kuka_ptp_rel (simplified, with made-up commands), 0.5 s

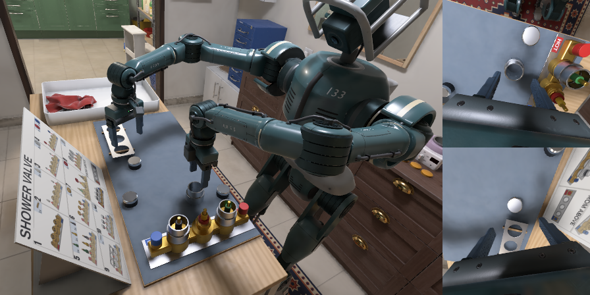R joints 92 47 -97 74 -87 85 -87, 553 -321 124, 0 1 -100, 91 41 1, 92. L joints 100 0 -107 83 102 -75 77, 424 -71 113, -1 1 -100, 6 100 0, 64. Torso joints 424. Base. Camera 738 408 649, -50 -63 -59, -83 54 13

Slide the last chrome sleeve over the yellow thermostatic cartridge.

R: PTP_REL {A1 -3.26, A2 4.51, A3 -0.02, A4 -13.43, A5 0.73, A6 -2.46, A7 2.39}
L: PTP_REL {A1 -2.16, A2 -1.40, A3 -1.12, A4 -1.92, A5 -1.43, A6 1.29, A7 -0.19}
